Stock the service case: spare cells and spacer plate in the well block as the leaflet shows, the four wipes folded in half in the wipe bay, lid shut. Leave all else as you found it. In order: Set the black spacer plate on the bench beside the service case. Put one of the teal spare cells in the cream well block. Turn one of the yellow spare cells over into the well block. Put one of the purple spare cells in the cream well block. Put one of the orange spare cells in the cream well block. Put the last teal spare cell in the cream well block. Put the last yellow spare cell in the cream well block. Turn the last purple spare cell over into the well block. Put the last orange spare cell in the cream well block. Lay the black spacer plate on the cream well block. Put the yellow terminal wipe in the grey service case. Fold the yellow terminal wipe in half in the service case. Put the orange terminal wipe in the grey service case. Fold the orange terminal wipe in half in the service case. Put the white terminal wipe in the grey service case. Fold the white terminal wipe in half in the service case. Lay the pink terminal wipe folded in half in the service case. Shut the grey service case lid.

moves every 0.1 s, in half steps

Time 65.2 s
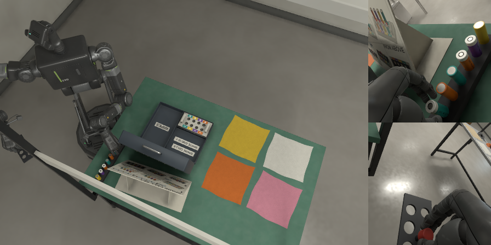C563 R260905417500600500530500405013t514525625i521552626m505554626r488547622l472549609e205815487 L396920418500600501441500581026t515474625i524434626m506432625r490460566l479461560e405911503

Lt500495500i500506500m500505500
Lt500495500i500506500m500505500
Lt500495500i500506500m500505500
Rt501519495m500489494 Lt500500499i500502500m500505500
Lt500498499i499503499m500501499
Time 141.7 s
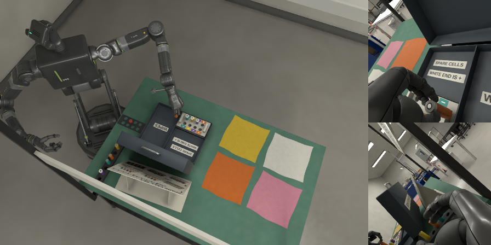C563 R322891422592500540540500408036t515521624i524572625m506572625r490540566l479539560e222894488 L492899473505600498458504591013t515468624i524441626m506440625r490457556l478459551e463829570

L588500487499498493500
L588498487499498493500
L585498487496498493500
L582500487496498493500
L578500485499498493500
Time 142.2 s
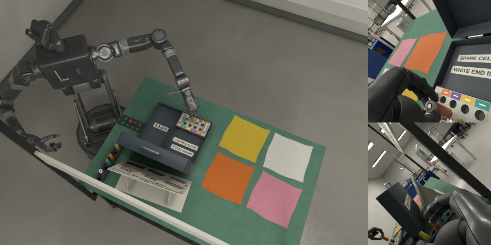C563 R322891422592500540540500408036t515521624i524572625m506572625r490540566l479539560e222894488 L516899470510599496457508590013t515468624i524441626m506440625r490457556l478459551e466838563

L569500485500498494500
L557500486
L544500488
L531500489500500497500
L518498493
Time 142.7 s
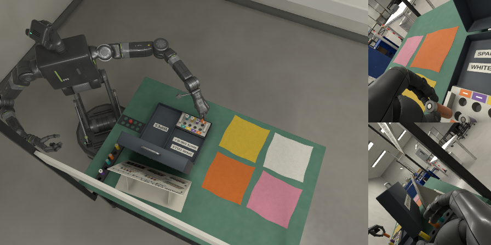C563 R322891422592500540540500408036t515521624i524572625m506572625r490540566l479539560e222894488 L529900467512599496457509590013t515468624i524441626m506440625r490457556l478459551e468847553

L510496496
hold
hold
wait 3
L497498497
L496498496
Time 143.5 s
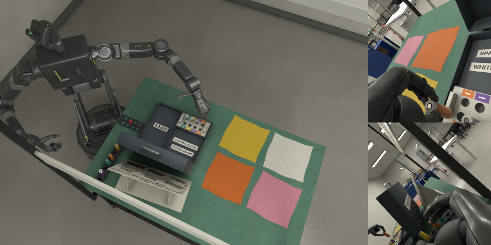C563 R322891422592500540540500408036t515521624i524572625m506572625r490540566l479539560e222894488 L530900466513599496457509590013t515468624i524441626m506440625r490457556l478459551e468848552

hold
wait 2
L497498500
L497502500499500499500
L499508499
L497514497499500499500
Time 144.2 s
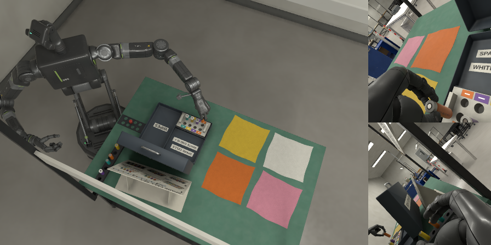C563 R322891422592500540540500408036t515521624i524572625m506572625r490540566l479539560e222894488 L530901466514599495457510590013t515468624i524441626m506440625r490457556l478459551e468848552

L497522497
L499526499
L497528500
L497528500
L499524499t501486495
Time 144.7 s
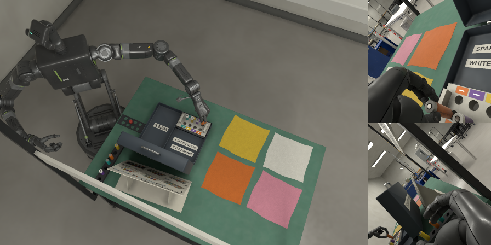C563 R322891422592500540540500408036t515521624i524572625m506572625r490540566l479539560e222894488 L530909466514599495457511590013t515468624i524441626m506440625r490457556l478459551e468850551

L499520499
L499512499
L499506499
hold
hold
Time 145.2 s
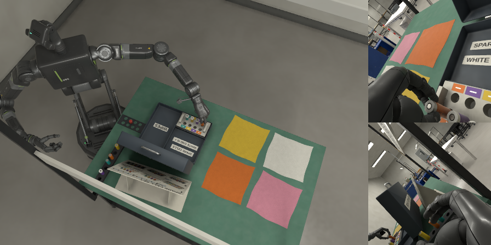C563 R322891422592500540540500408036t515521624i524572625m506572625r490540566l479539560e222894488 L530913466514599495457511590013t515468624i524441626m506440625r490457556l478459551e468852551

hold
L496500499499500499500
L496502499
L497502500
L497500500501500499500
L497500500
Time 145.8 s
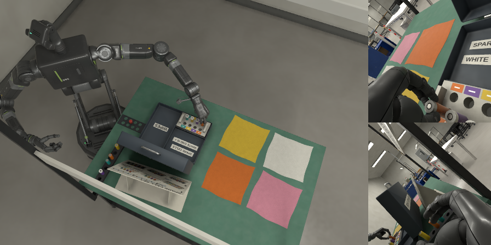C563 R322891422592500540540500408036t515521624i524572625m506572625r490540566l479539560e222894488 L529914466515599495457511590013t515468624i524441626m506440625r490457556l478459551e468852551

hold
L499498499500500503500
L500498497503500506500
L503498497503498509500
L506500497504498510500
